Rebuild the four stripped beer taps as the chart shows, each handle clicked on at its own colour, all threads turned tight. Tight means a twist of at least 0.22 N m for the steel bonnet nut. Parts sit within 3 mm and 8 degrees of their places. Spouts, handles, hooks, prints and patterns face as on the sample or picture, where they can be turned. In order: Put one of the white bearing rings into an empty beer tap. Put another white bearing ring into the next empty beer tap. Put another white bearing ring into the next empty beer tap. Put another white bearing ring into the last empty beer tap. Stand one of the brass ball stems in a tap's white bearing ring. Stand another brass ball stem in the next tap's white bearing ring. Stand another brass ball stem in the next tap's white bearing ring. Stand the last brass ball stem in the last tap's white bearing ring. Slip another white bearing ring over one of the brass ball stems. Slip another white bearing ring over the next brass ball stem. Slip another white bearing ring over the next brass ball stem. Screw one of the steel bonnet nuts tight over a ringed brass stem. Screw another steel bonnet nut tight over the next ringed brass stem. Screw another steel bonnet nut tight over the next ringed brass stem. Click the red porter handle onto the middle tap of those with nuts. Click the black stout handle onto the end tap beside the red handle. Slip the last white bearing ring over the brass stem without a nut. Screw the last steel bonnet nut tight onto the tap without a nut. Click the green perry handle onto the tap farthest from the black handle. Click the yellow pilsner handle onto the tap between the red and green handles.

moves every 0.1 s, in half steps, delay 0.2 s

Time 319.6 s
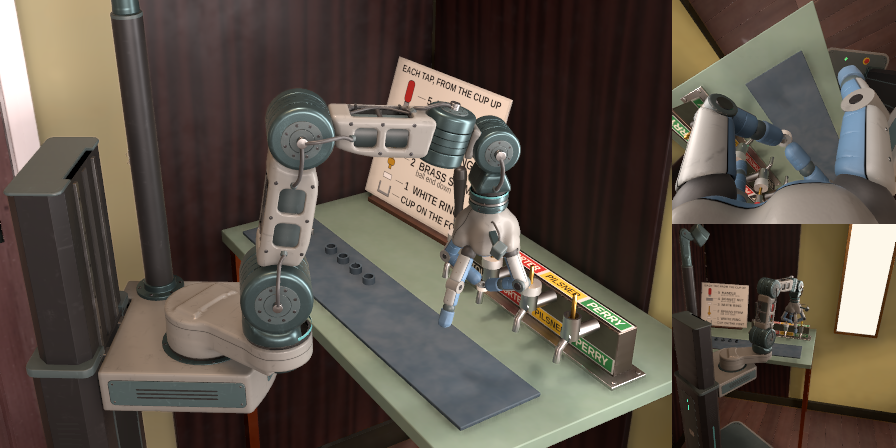C527 R557698576499600501427499568011t500485627i598500656m500515627r402500656e484622568

R606510530499506498500
R603514538
R588516539499504498500
R572518535
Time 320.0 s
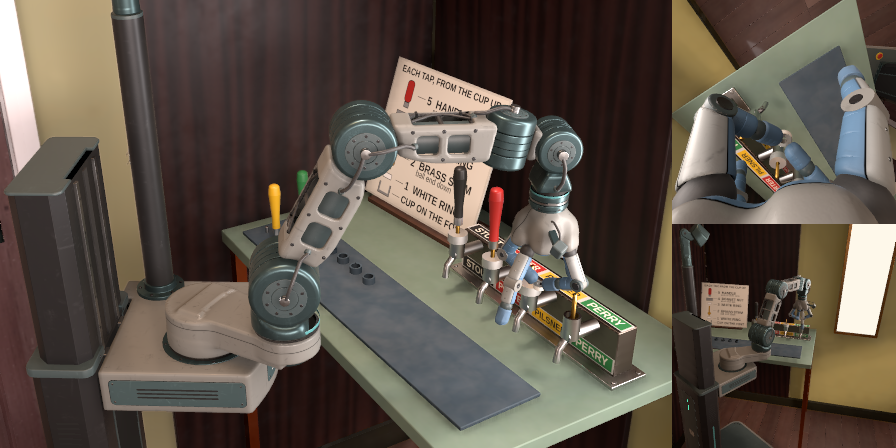C527 R580700579499600500430499571011t500485627i598500656m500515627r402500656e506629573

R550520527
R525522515
R509518508
hold
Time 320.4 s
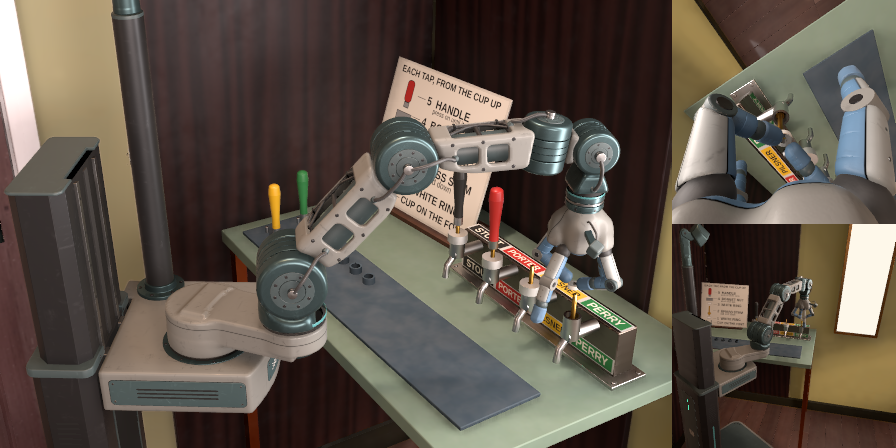C527 R593704585499600500431499572011t500485627i598500656m500515627r402500656e522638579

R501502502500502497500
hold
hold
Rm500496497r501500500
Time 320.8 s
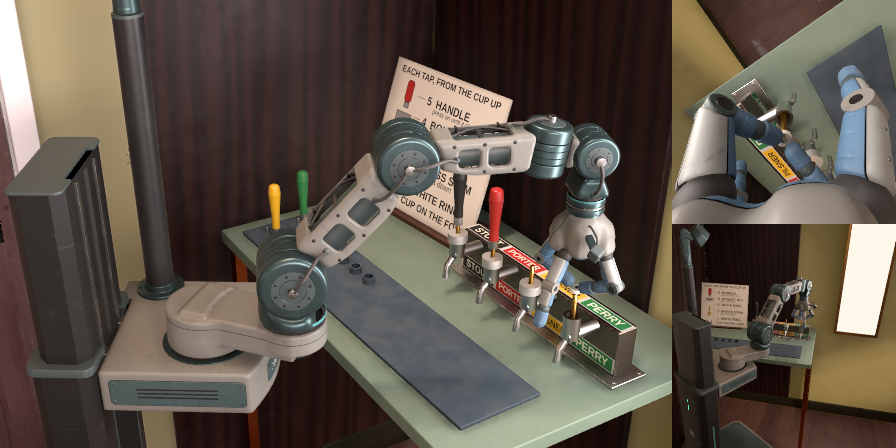C527 R594706586500600500431500573011t500485627i598500656m500515627r402500656e522638580

R498502501
R500506500t500502498
R500508500t500502499m500497497
R500510500r499500500
R500510500i501500499
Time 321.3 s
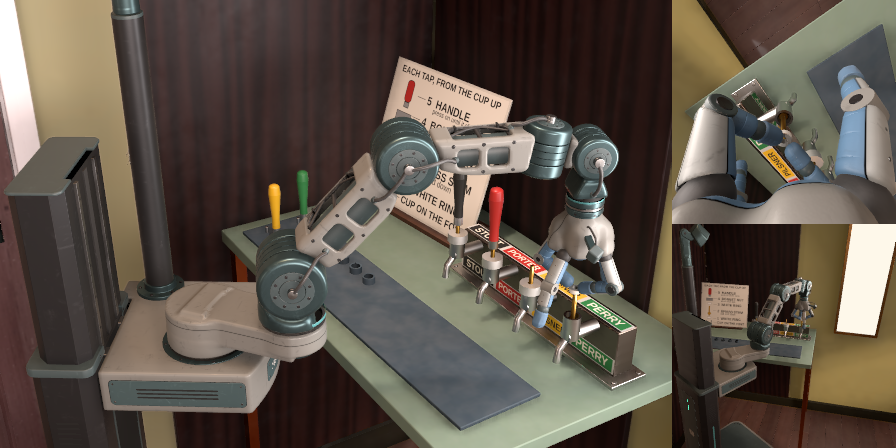C527 R594706586500600500431500573011t500485627i598500656m500515627r403500656e522638580

R500510500i502500499r498500499
R500510500m500497498r498500499
R499510498
R499508498i502500499r498500499
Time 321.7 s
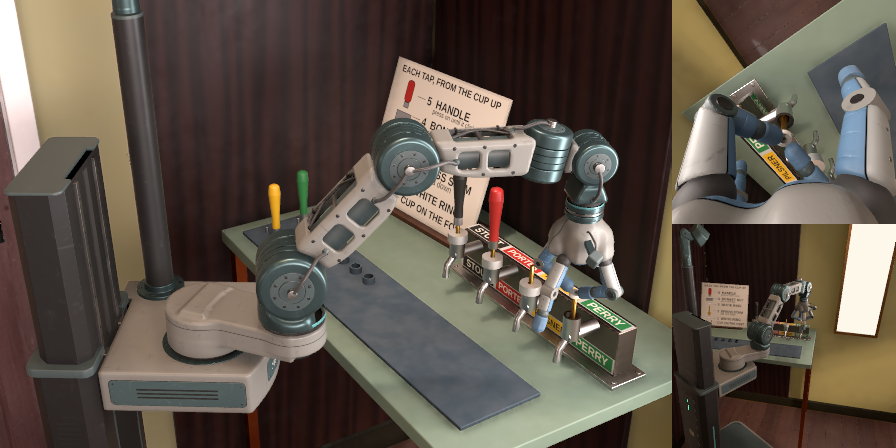C527 R594708586500600500431500573011t500485628i598500655m500515627r402500656e522639580

R500508500
R500510500i502500499r498500499
R500510500
R500510500
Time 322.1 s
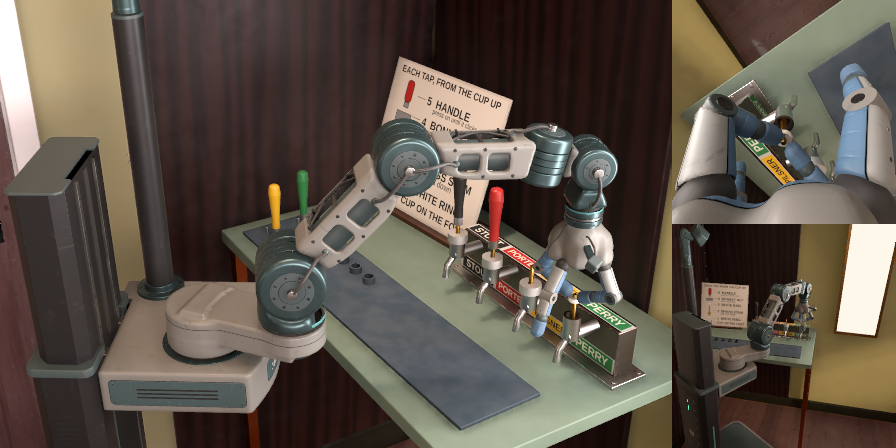C527 R594711586500600500431500573011t500485628i600500654m500515627r400500654e522639579

R500510500
R500510500
R500510500
R500510500
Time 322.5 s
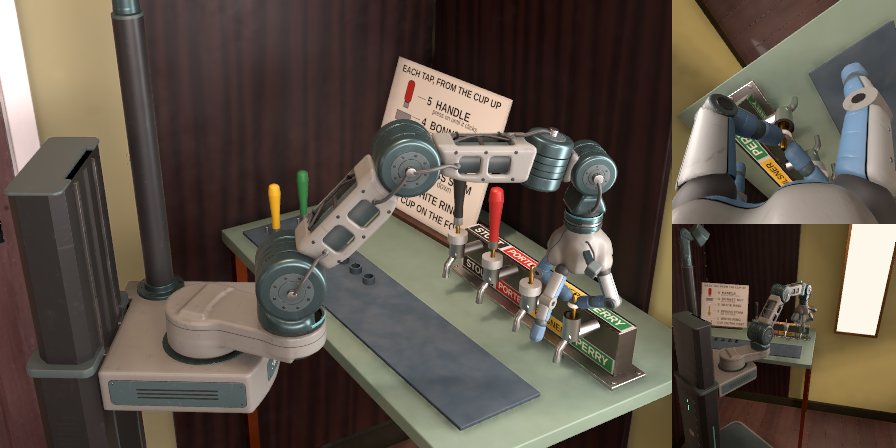C527 R594713586500600500431500573011t500485628i601500654m500515627r399500654e522639579

R500510500
R500510500
R500510500
R500510500
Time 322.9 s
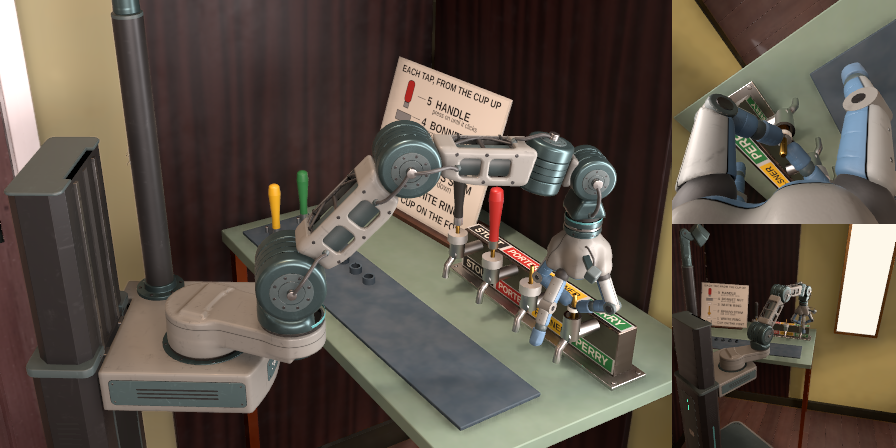C527 R594715586500600500431500573011t500485628i601500654m500515627r399500654e523640579

R500510500
R500510500
R500508500
hold
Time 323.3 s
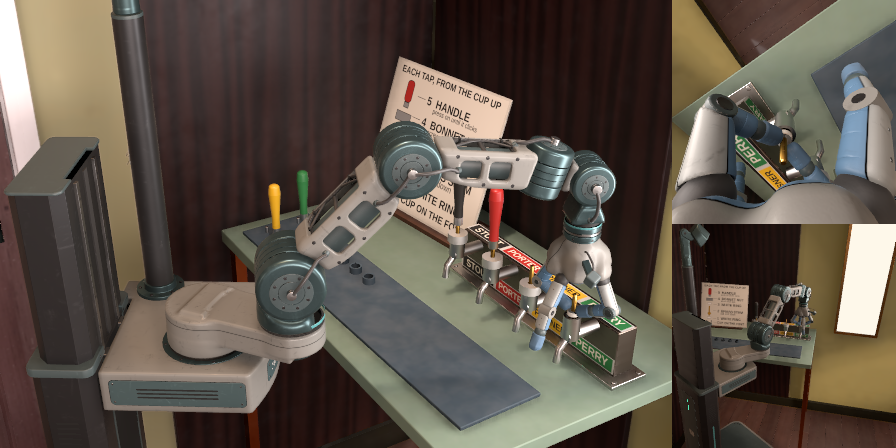C527 R594717586500600500431500573011t500485628i601500654m500515627r399500654e523640579

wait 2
Rt500501499m500499499
Rt500500501m500499500
Rt500498500m500502500
Rt500495500m500505500
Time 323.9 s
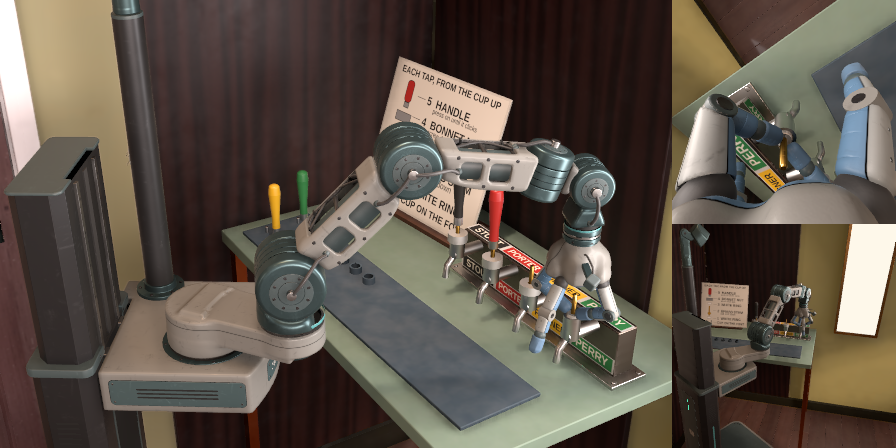C527 R594718586500600500431500573011t500485628i601500654m500515627r399500654e523640579

Rt500493499i507500496m500507500r493500496
Ri513500492m500506500r487500492
Rt500497500i515500491r485500491
Ri513500491r487500491
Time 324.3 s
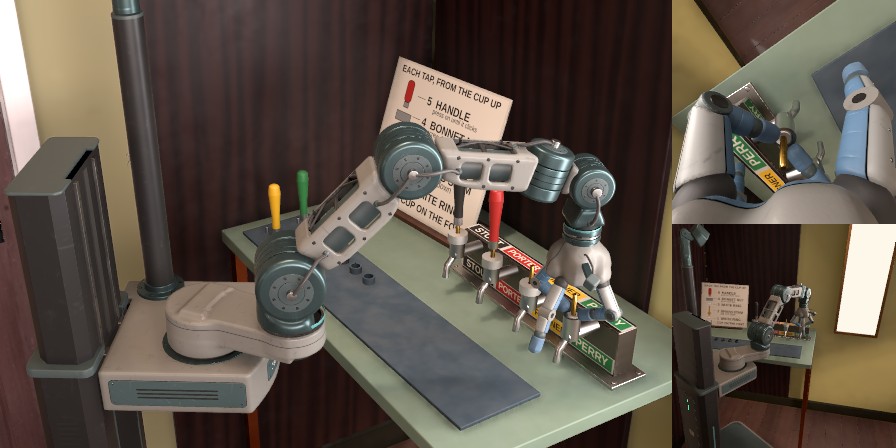C527 R594718586500600500431500573023t500479627i606500651m500521627r394500651e523640579

Ri511500491r489500491
Ri508500493r492500493
R500494500
R500484500r497500497
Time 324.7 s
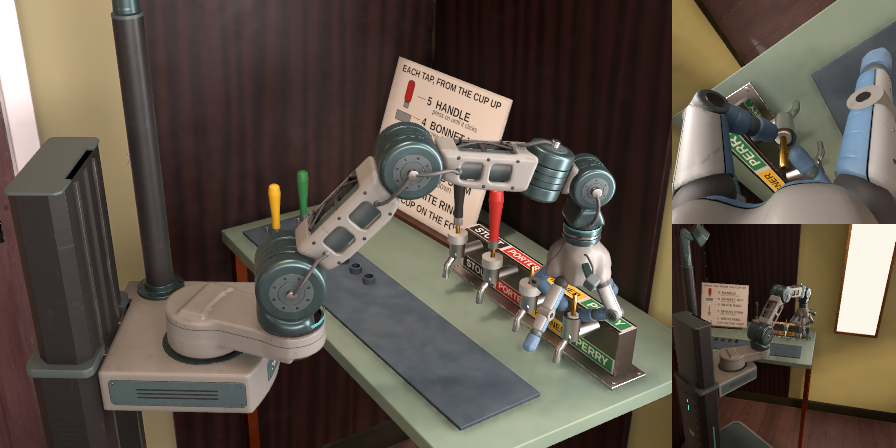C527 R594718586500600500431500573026t500478627i621500641m500522627r379500641e523640579

R500468500
R498450501i501500499
R498436501
R500430500
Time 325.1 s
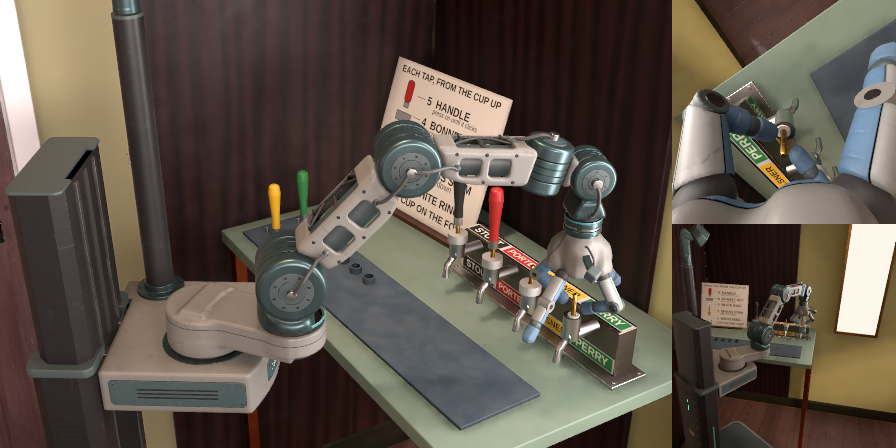C527 R594713586500600500431500573026t500478627i623500639m500522627r377500639e523639579

R500438500
R500452500
R500470500
hold
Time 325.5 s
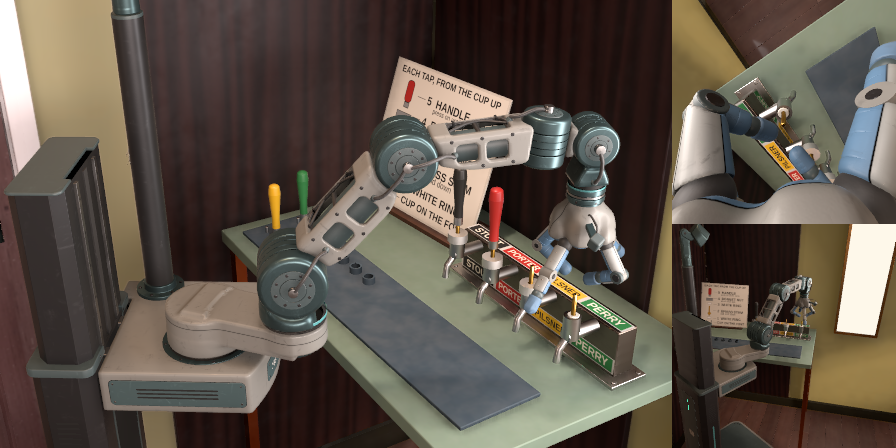C527 R594699586501600500431500573026t500478627i624500638m500522627r376500638e522638580

R502498499
R500500500
hold
Rt500498504i499500501m500502504r501500501
Rt500484519i492500507m500516519r508500506
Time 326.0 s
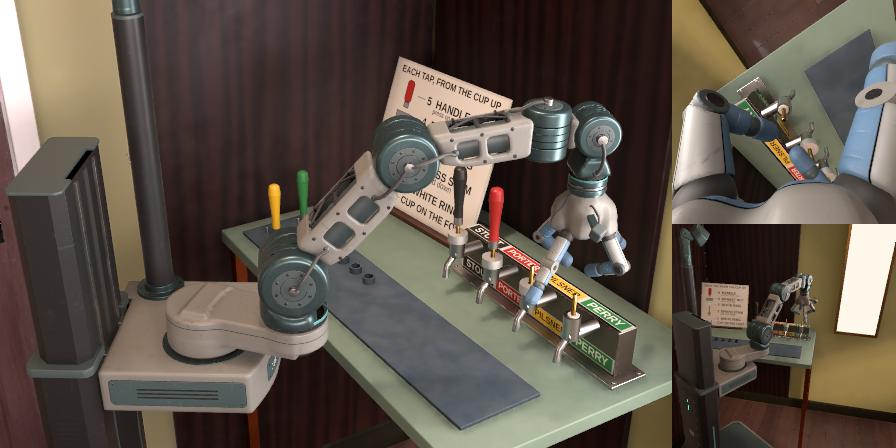C527 R594697586500600500431500573026t500478627i624500638m500522627r376500638e522638580

Rt500462530i481500514m500542532r519500514
Rt500440526i473500517m500559527r526500517
Rt500446512i476500514m500553514r524500513
hold
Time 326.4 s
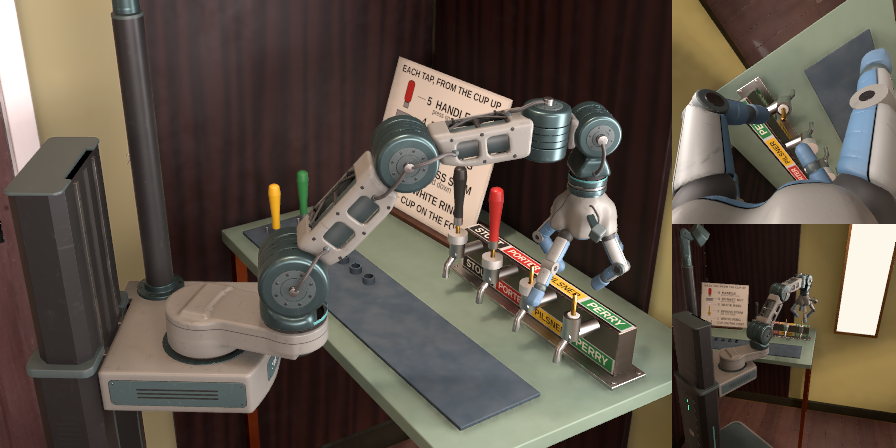C527 R594697586500600500431500573093t500443657i609500649m500555657r391500650e522638581

Rt500485497m500520497
Rm500510498r502500501
hold
R498494501t500512500i487500500m500488500r513500500
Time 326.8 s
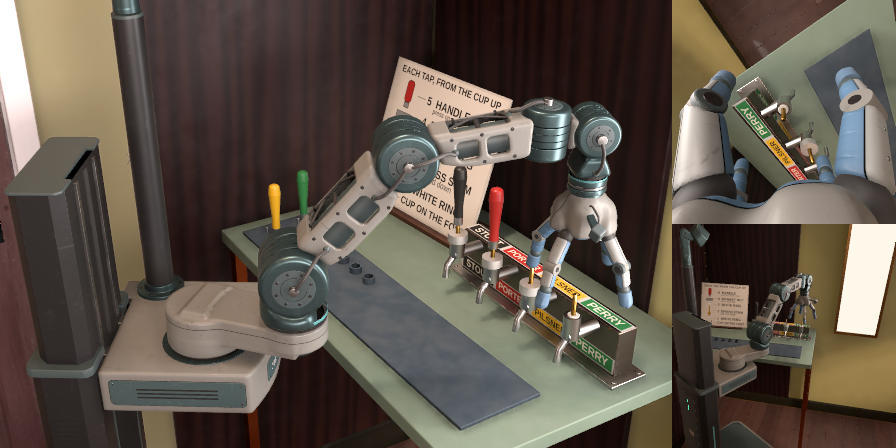C527 R594697586500600500431500573161t500408658i595500657m500589658r407500657e522638581

R497486500m500488500
R486480501500498500500t500512500i489500500m500488500r512500500
R468478505500496500500t500511499i489500499m500490499r511500499e469472507
R447482514500494500500t500511500i489500500m500489500r512500500e449458510
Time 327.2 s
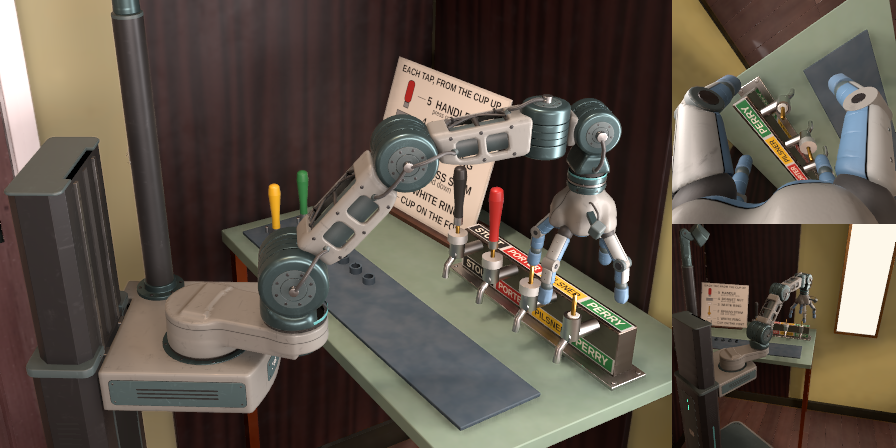C527 R593695586500600500431500573145t500418658i584500658m500582658r417500658e522638581

R433490526500492500500t500512500i489500500m500489500r512500500
R427496533500492500500t500512500i488500500m500488500r513500500
R425498540498492501500t500512500i488500500m500488500r512500500
R425502548500492503500t500512500i488500500m500488500r512500500
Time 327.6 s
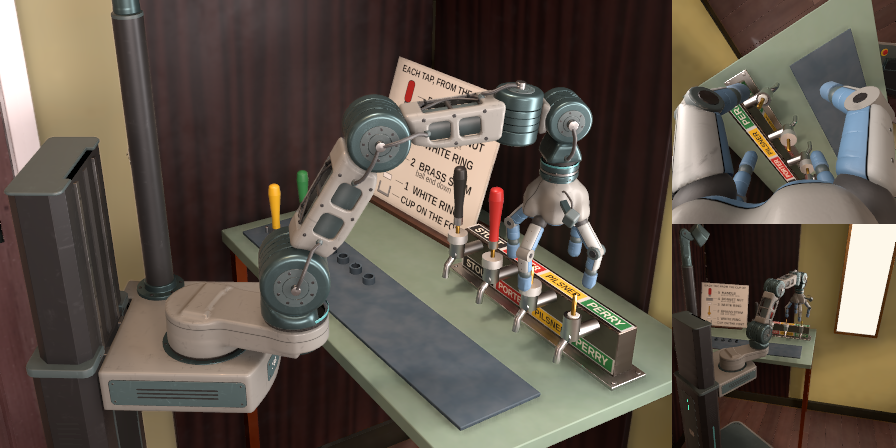C527 R579692591501600500427501569117t500433658i570500658m500569658r431500657e507628582

R428504551501492502500t500512500i488500500m500488500r512500500
R429506552501490502500t500512500i488500500m500488500r512500500
R432506555501488502500t500512500i488500500m500488500r512500500
R433506557500490503500t500512500i488500500m500488500r512500500
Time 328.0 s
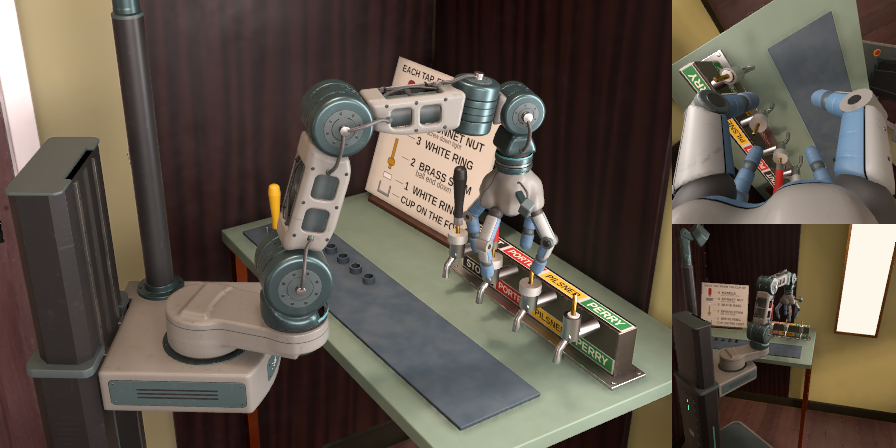C527 R563693601501600500423501564088t500448658i557500658m500555658r445500657e494623582

R434508556498490501500t500512500i488500500m500488500r512500500
R434508558500488500500t500507500i488500500m500488500r512500500
R434508558501488502500t500505500i488500500m500493500r506500500
R435508560501490502500t500504500i494500500m500494500r505500500
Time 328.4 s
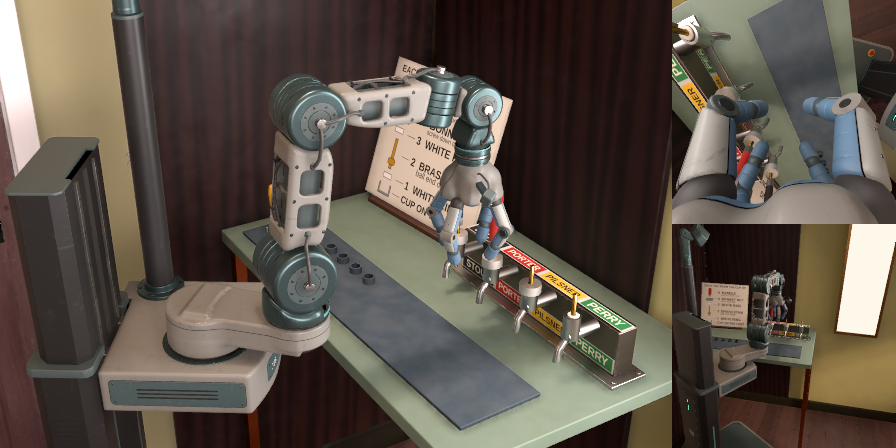C527 R551694612501600499419501558064t500461658i545500658m500543658r457500658e486621583

R437510559501490502500t500501500i498500500m500499500r501500500
R437510559501488502500t500507498i491500497m500489497r511500497
R438510560501488502500t500501500i498500500m500498500r503500500
R437512562500488503500t500506498i490500497m500491497r508500497
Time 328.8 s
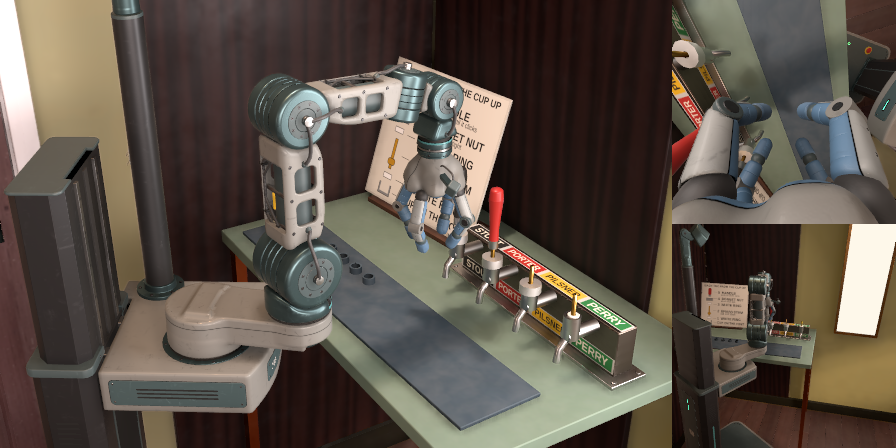C527 R536696625501600500414501551054t500465658i537500658m500537658r463500657e479621583

R437512562498488501500t500498501i502500501m500502501r498500501
R438512560500488500500
R438512560501488502500
R438514560501490502500r498500501
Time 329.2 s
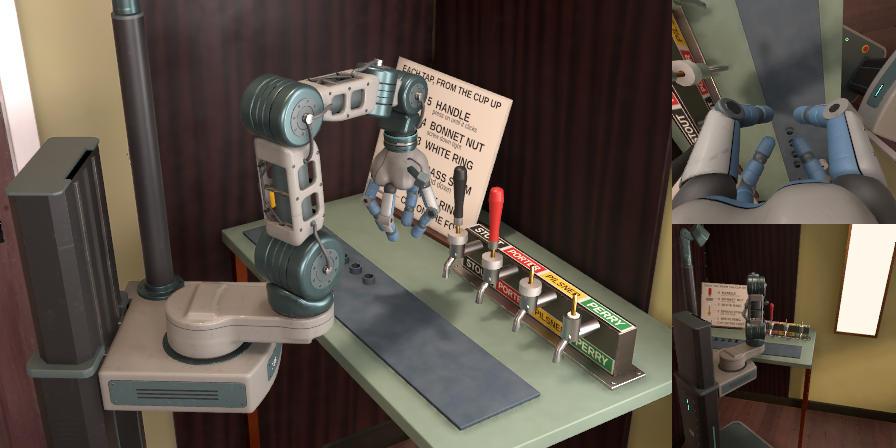C527 R521699640501600499409501542046t500467657i532500657m500532657r468500656e476621585

R438516560501490502500
R438516560501488502500m500501500
R438516560501488502500
R438518560500488500500
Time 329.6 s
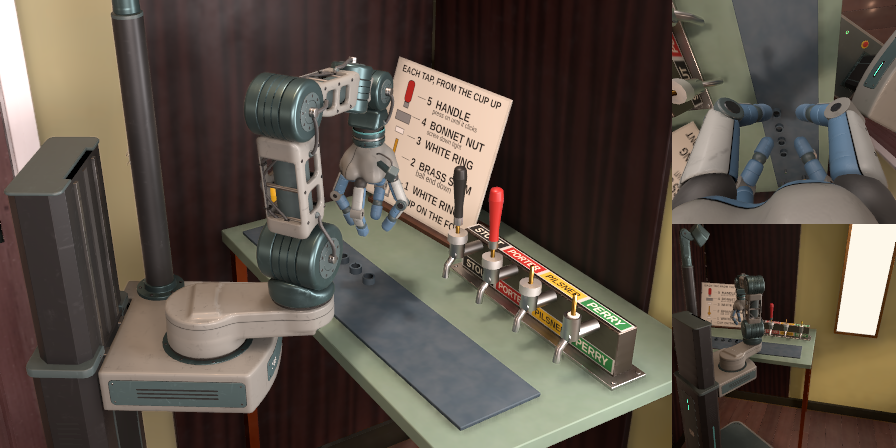C527 R509702652500600500407500536049t500466658i534500657m500534657r466500657e477621588

R440520559500490500500
R438522557501490502500
R438524557501490502500
R438526557500490500500
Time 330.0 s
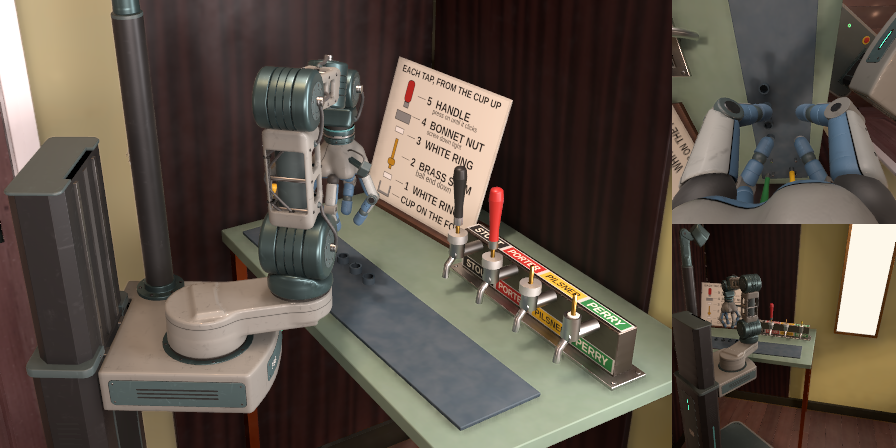C527 R496706665500600499404501528050t500466658i534500657m500534657r466500657e478621597

R440528556500490500500
R440532553501490502500
R441538551503492500500
R448542544503492500500
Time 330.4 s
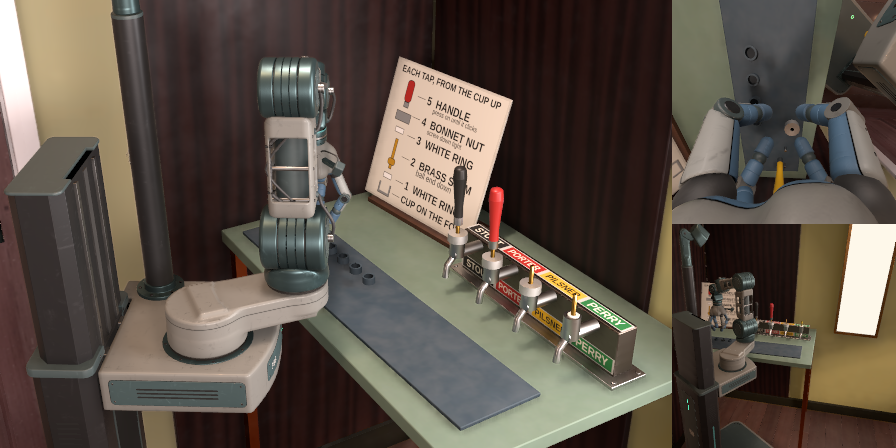C527 R480713678500600499402500520050t500466658i534500657m500534657r466500657e477621612

R458546537501492502500
R470546527
R481542515500496500500
R491534505
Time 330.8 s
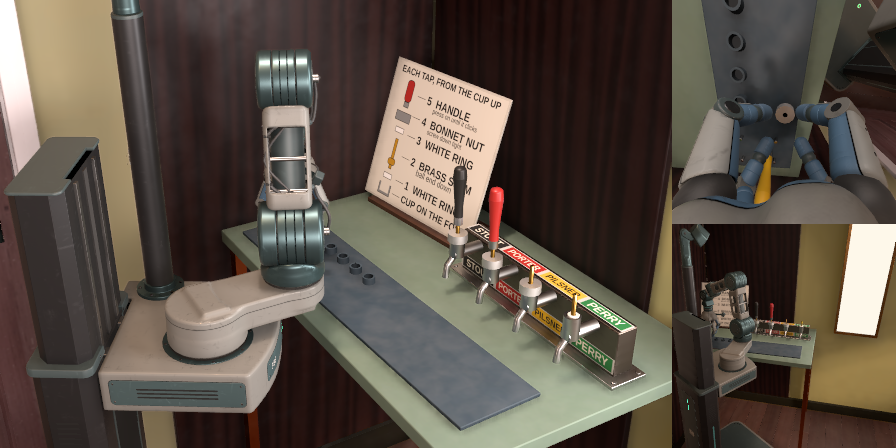C527 R471722686500600499401500515050t500466658i534500657m500534657r466500657e475622622

R498524501
R500514500
hold
hold
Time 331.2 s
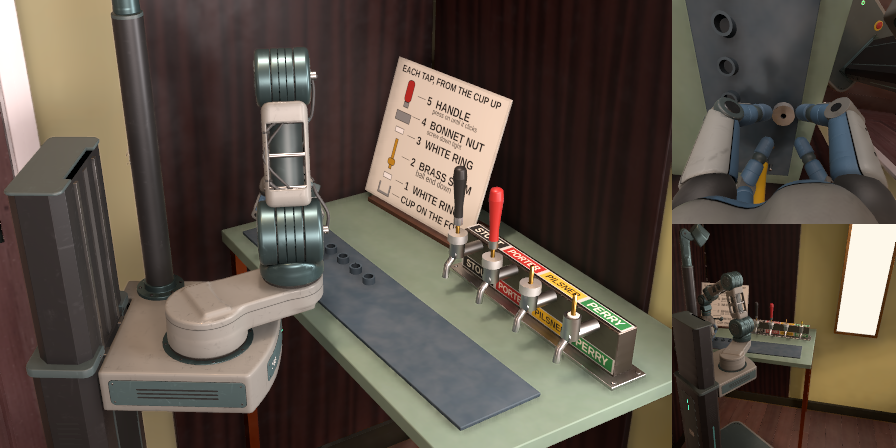C527 R470729688500600499401500513050t500466658i534500657m500534657r466500657e474623628

hold
R500518500
R500534500
R500538500
R500532500
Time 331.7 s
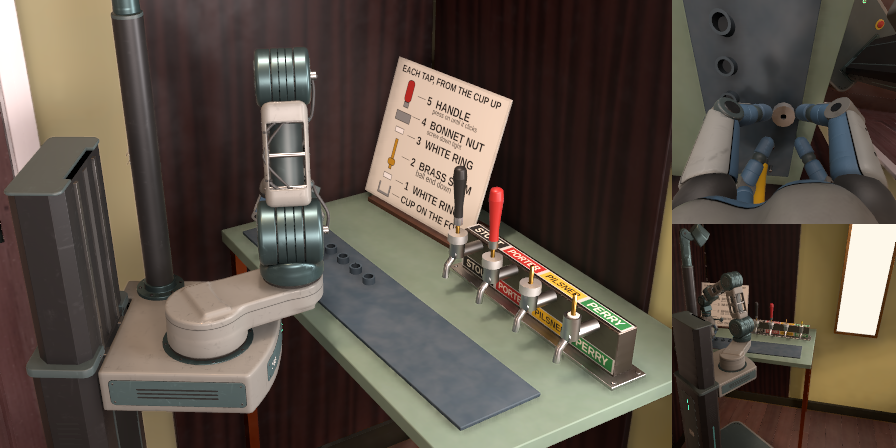C527 R470731688500600499401500514050t500466658i534500657m500534657r466500657e474623629

R502524499
R502518499
R500512500
R500506500
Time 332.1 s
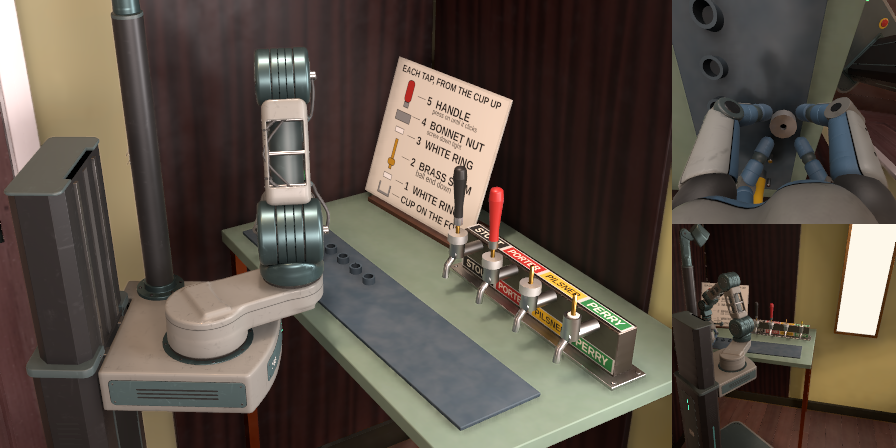C527 R470738688500600499401500513050t500466658i534500657m500534657r466500657e474625635

R500502500
hold
hold
Rt500511500i489500500m500489500r511500500
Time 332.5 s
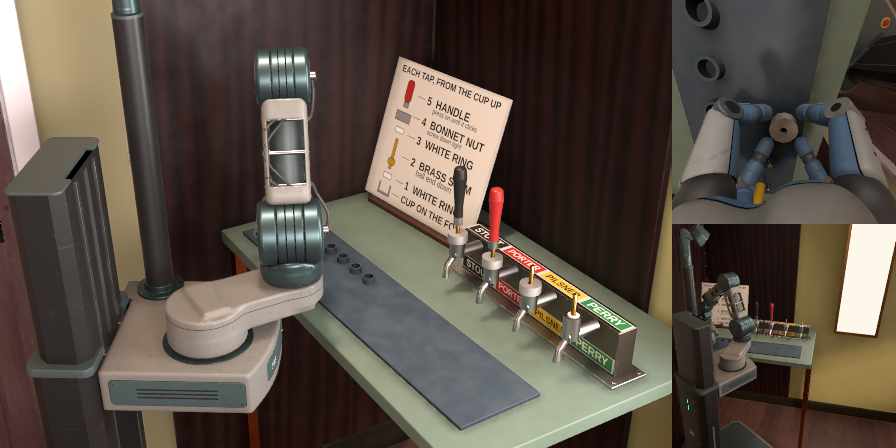C527 R470739688500600499401500514050t500466658i534500657m500534657r466500657e474625635

Rt500503499i496500499m500496499r504500499
Rt500504500i496500500m500496500r504500500
Rt500504500i495500500m500495500r505500500
Rt500504500i496500500m500496500r504500500
Rt500505500i496500500m500496500r504500500
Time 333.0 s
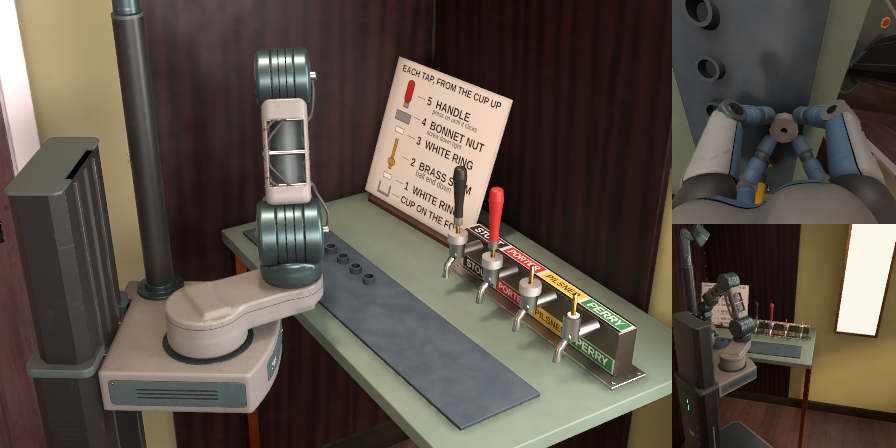C527 R470739688500600499401500514038t500472657i528500657m500529657r472500657e474625635

Rt500503498i496500498m500496498r504500498
Rt500507496i490500495m500490495r511500495
Rt500511495i484500492m500483492r517500492
Ri484500493
hold
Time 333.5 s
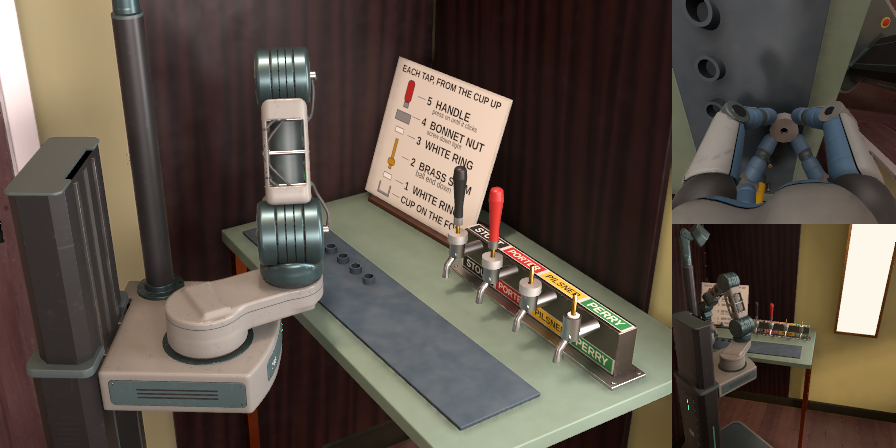C527 R470739688500600499401500514033t500474657i526500657m500527657r474500657e474625635

hold
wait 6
R499492498
R499480498
R505460496
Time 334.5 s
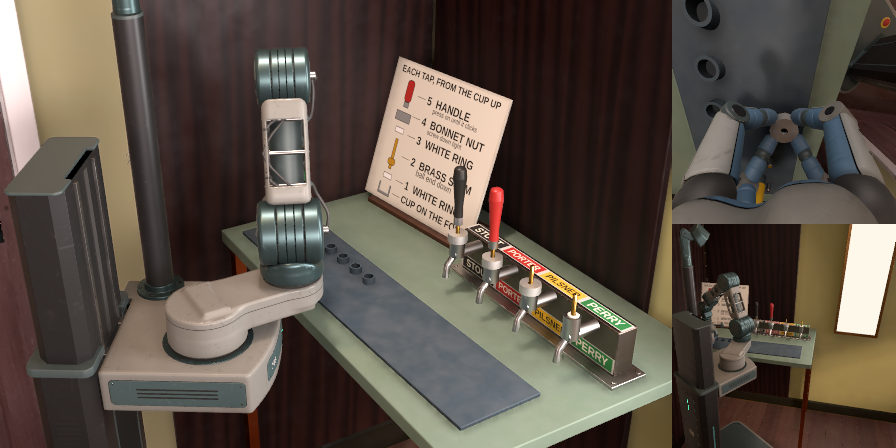C527 R470739688500600499401500514033t500475657i526500657m500526657r474500657e474625635

R511440491502496499500
R524428478500494500500
R539422466500492500500
R555426453500490500500
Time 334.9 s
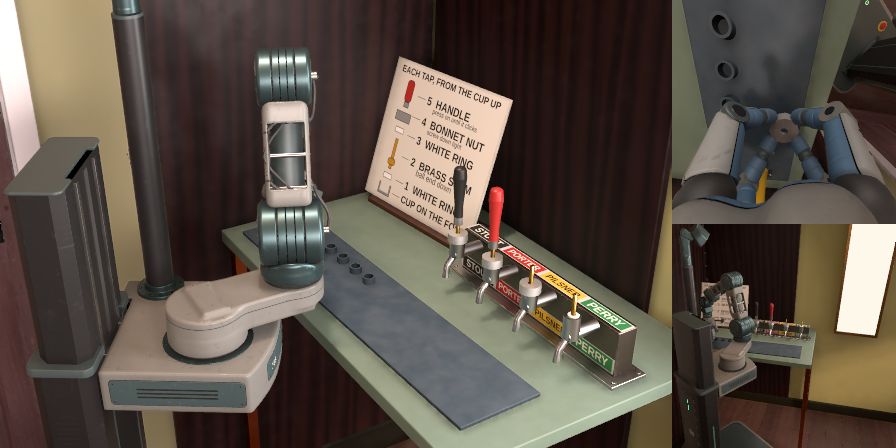C527 R471729686500600500401500512033t500475657i526500657m500526657r474500657e474623629

R563436444498490501500
R567446440498490501500
R572454437500488500500
R573460431499488498500
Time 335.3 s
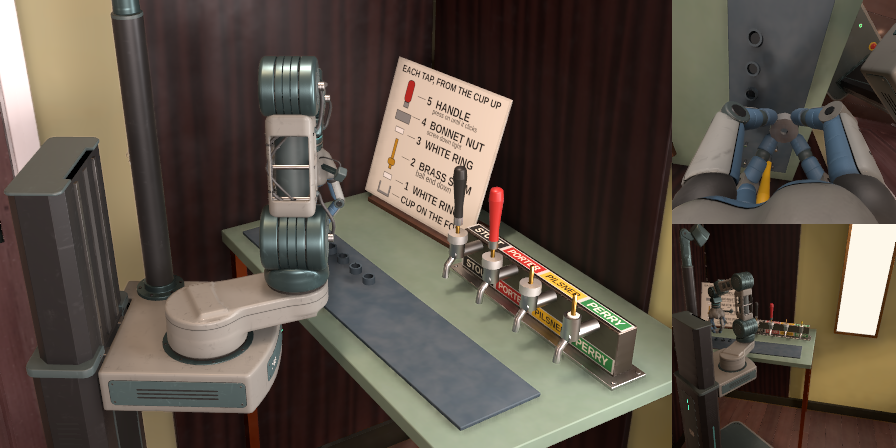C527 R485713674500600500400500504033t500475657i526500657m500526657r474500657e478621607

R573464428499488498500
R573468431499488498500
R574472430498488501500
R576476428498488501500
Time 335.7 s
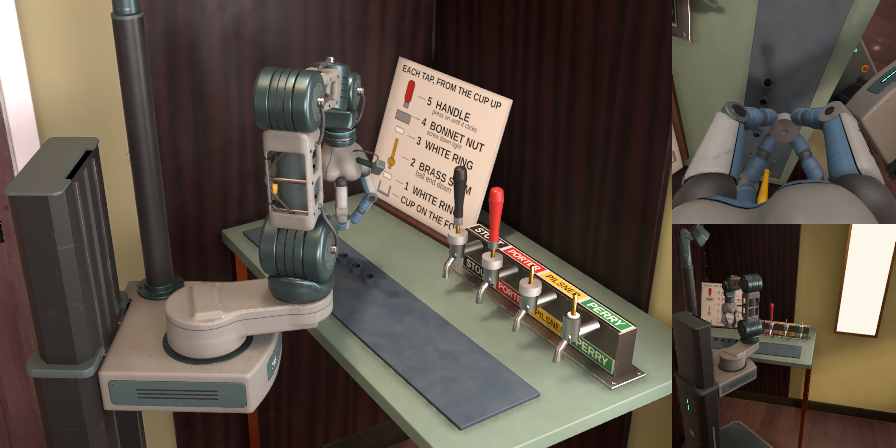C527 R499705661500600501400500496033t500475657i526500657m500526657r474500657e479621595

R576478428499486498500
R575480427499486498500
R575480427499486498500
R575484427499488498500
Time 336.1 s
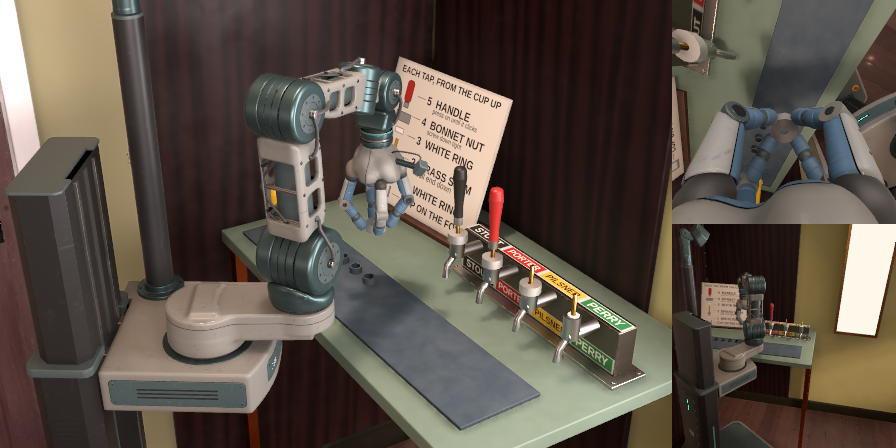C527 R516700645500600500401500486033t500475657i526500657m500526657r474500657e477621586

R576486428500488500500
R576486428500486500500
R577486427499486498500
R571488432499488498500
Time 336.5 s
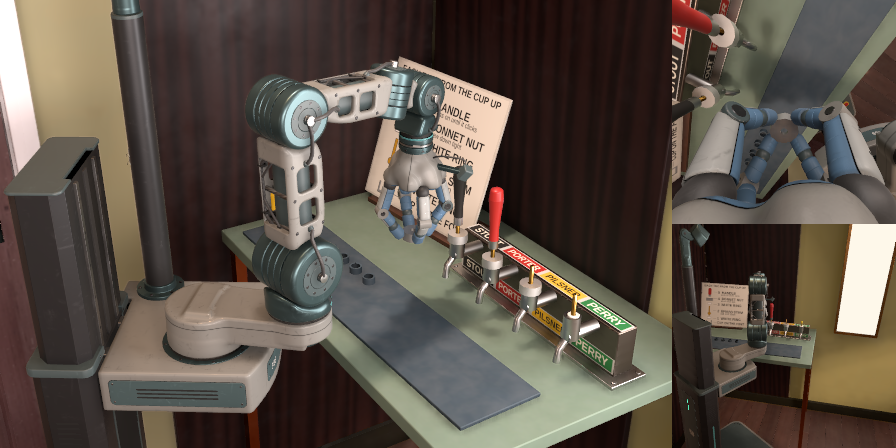C527 R532697629499600500403499476033t500475657i526500657m500526657r474500657e478621583

R560492444499490498500
R555492450500492497500e528504487
R547492459499492498500e536510471
R536494468500494500500e536520465
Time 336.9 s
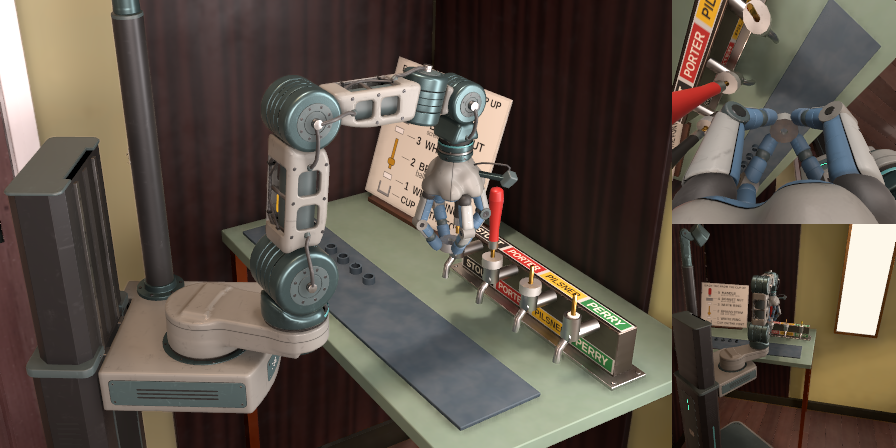C527 R549694614500600500406500467033t500475657i526500657m500526657r474500657e485621580

R531496475502496499500e531538465
R526498479502496499500e526558471
R521500478500496500500
R524498478500496500500
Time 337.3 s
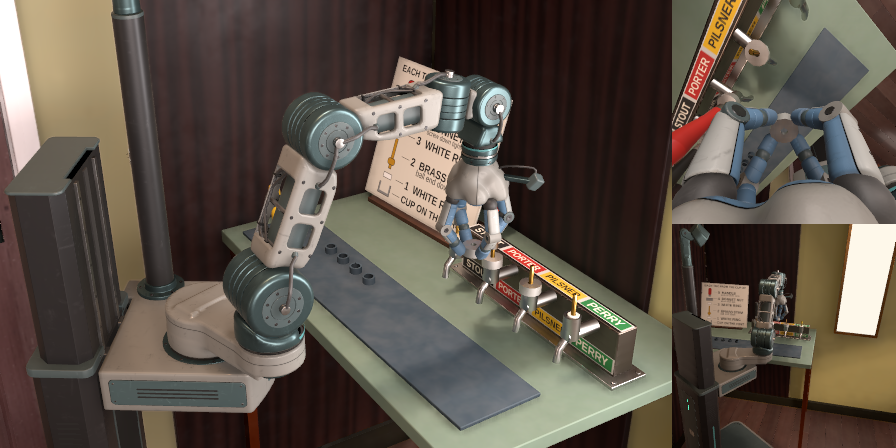C527 R555693609499600500407499463033t500475657i526500657m500526657r474500657e491626575

R539496471500496497500
R561496451500492497500
R579496439499490498500
R587500440500490500500
